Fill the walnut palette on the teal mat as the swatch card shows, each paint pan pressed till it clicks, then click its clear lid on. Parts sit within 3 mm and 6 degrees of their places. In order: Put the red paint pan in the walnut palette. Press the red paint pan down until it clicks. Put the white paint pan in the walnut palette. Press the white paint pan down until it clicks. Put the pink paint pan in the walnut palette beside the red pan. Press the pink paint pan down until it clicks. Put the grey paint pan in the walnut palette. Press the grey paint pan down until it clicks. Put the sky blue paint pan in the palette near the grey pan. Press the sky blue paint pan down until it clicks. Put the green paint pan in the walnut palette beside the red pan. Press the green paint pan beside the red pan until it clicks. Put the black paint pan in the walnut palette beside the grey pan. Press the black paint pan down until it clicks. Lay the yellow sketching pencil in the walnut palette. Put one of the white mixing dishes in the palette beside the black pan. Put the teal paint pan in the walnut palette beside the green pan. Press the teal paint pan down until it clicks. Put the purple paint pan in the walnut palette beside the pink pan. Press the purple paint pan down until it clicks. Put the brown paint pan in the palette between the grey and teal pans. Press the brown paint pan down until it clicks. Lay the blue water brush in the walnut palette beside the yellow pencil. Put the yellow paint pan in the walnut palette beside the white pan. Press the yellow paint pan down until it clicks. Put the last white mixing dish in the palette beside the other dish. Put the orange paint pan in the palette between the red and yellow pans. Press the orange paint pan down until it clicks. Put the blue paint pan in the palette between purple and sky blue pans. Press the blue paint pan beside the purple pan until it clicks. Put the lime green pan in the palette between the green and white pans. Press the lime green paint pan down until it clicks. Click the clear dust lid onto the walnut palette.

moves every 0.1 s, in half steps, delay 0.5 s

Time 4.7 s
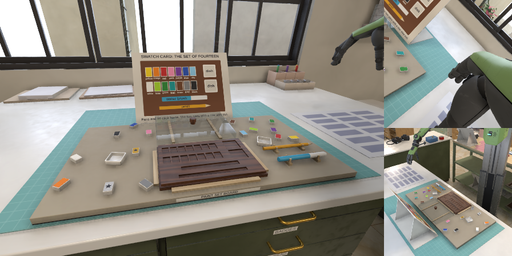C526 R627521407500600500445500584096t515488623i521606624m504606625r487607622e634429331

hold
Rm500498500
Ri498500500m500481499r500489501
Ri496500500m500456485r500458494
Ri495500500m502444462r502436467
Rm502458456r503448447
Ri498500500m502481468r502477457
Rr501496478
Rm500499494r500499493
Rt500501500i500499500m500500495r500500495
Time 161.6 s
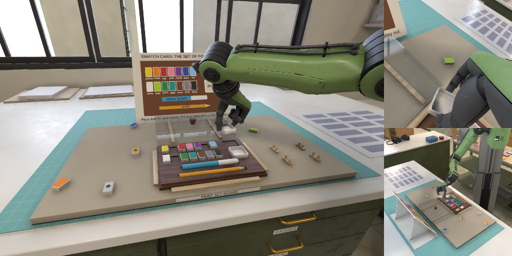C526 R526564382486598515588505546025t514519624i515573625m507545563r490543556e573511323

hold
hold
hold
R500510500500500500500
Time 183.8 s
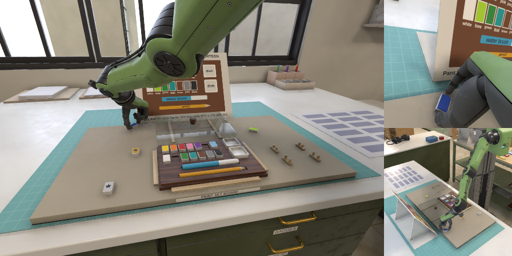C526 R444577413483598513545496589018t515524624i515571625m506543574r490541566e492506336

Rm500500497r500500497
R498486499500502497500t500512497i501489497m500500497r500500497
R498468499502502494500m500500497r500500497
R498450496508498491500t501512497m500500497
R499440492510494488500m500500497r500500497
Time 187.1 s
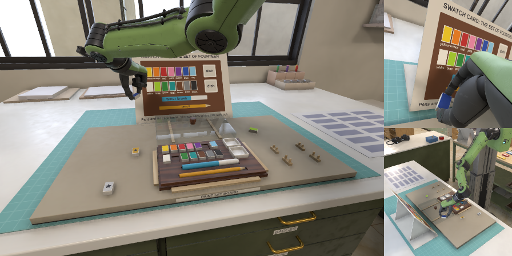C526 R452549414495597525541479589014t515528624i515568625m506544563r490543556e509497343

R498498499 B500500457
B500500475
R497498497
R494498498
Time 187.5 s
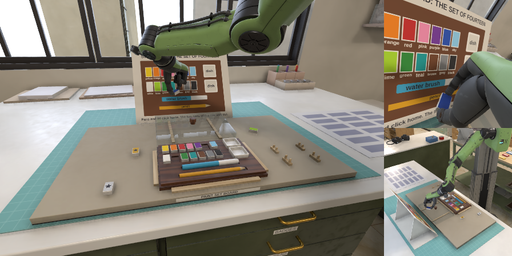C526 R487549429499597526556479580014t515528624i515568625m506544563r490543556e530496348

hold
hold
hold
hold
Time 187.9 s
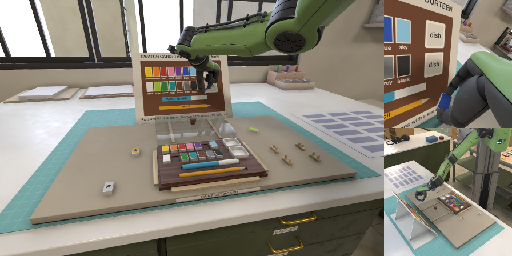C526 R513549435503597526566479572014t515528624i515568625m506544563r490543556e545496350

R491524464507484498500
R487548423511466499500
R490560394510456503500
R495548388506454508500
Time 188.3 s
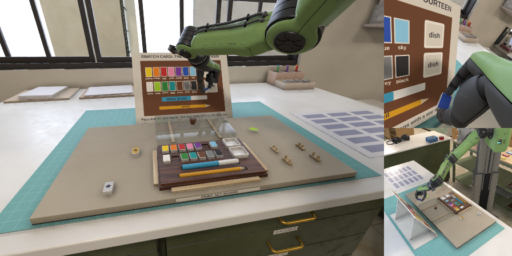C526 R512549435503597525566479572014t515528624i515568625m506544563r490543556e545496350

R495542385499452510500
R495536385494452510500
R496532384487454512500
R499526384482452511500
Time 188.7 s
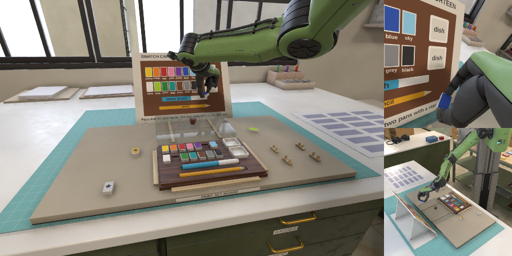C526 R511553428500596529558476578014t515528624i515568625m506544563r490543556e553499347

R502522386477450512500
R502522396472450511500
R503526416470454511500
R505528439470460511500
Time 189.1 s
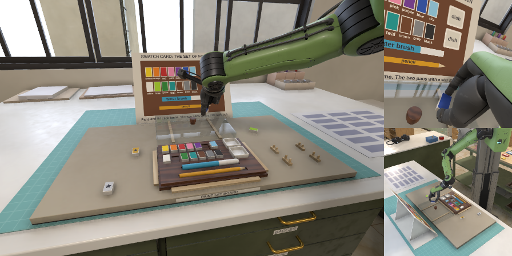C526 R510561405485595528531478592014t515528624i515568625m506544563r490543556e575495343

R504518467479474506500
hold
R500498497497498500500
hold
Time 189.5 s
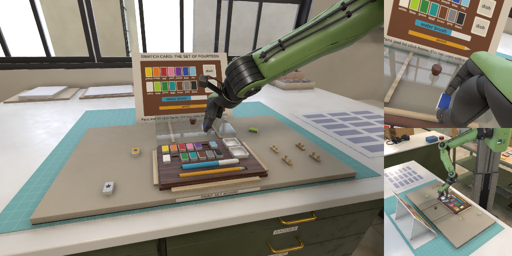C526 R509566383471596507499492600014t515528624i515568625m506544563r490543556e585481346

hold
R501510498502500501500
R500520497502502501500
R498522496
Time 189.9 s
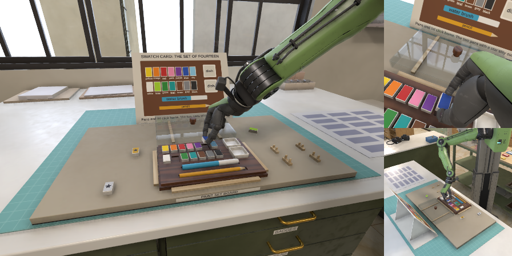C526 R510569374467594488480506598014t515528624i515568625m506544563r490543556e585474349

R500516497502500501500
R499510502
R500504506
R502500507
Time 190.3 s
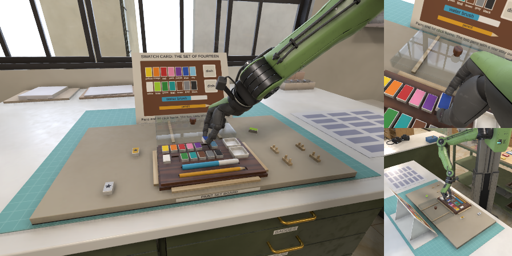C526 R510570374467594488480506598014t515528624i515568625m506544563r490543556e586475349

R503500505
hold
R500500503
hold
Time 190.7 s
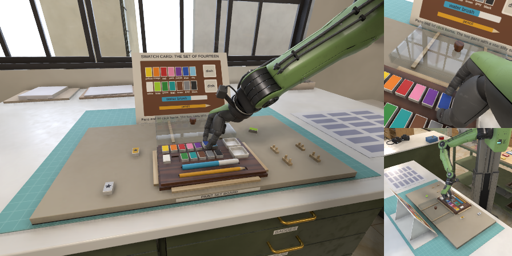C526 R510574373466593489480505598014t515528624i515568625m506544563r490543556e588482344

hold
Rt500510498i501493499m500501500
Rt500503499i500498499m500501500
Rt500499500i500501500m500499500
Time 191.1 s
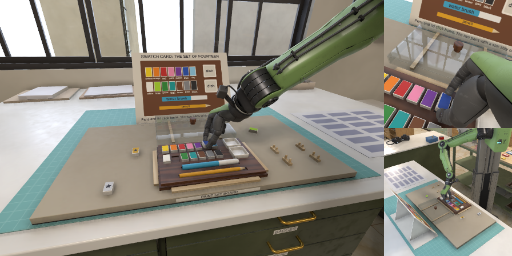C526 R510574374466593489480505598014t516527624i515567625m506544563r490543556e588481344

Rt500498500i500502500m500499500
Rt500498500i500503500
R500500500i500502500
R500498500i500501500
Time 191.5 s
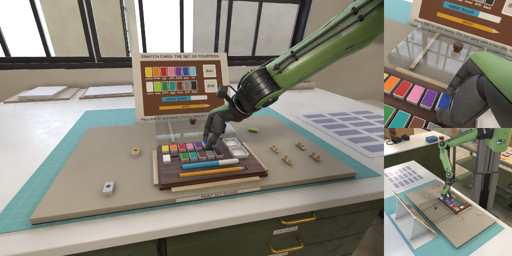C526 R510574374466593489480505598014t516527624i515567625m506544563r490543556e588481344

R500486500498502499500i500499500
R500474494
R499476470490504502500t500499500i500500501m500500503r500499502
R499486449483504504500i500501500m500500506r500499505
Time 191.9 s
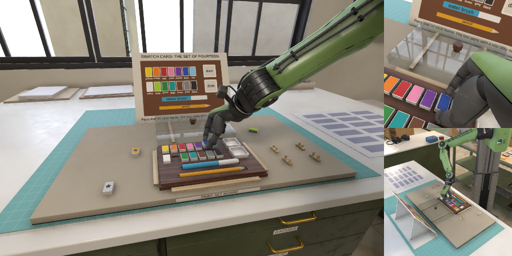C526 R510574374466593489481505598018t516524624i515569625m506544563r490543556e588481344

R502500460486504507500t499498500i500502500r500499505
R504512485493500505500m500500506r500499505
R506522500499498504500m500500505r500499505
R504524501m500500505r500499505
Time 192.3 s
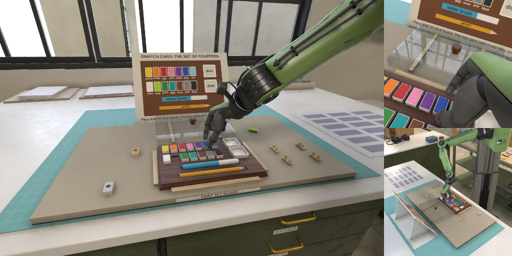C526 R510571374466593489482505598018t516524624i515570625m506544563r490543556e587477347

R503518500m500500502
R503512497i499504502m500500502
R503490497498502496500m500500501
R500470497496504492500i498506502
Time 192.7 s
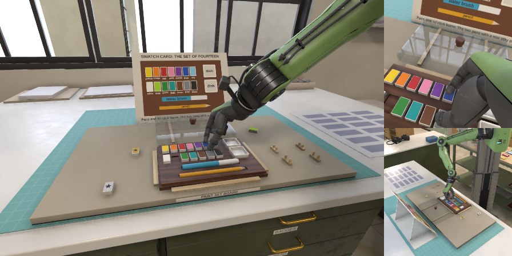C526 R510571367463591482483513598021t515522624i515571625m506544569r490541561e587475348

R498472499i499504501
R500484497i499500500
Ri500499500
hold
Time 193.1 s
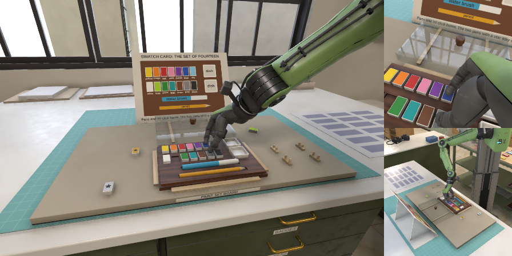C526 R510572368461591483483511598019t515522624i516568624m506543573r490540566e589479345

hold
hold
R499500502
R502500501
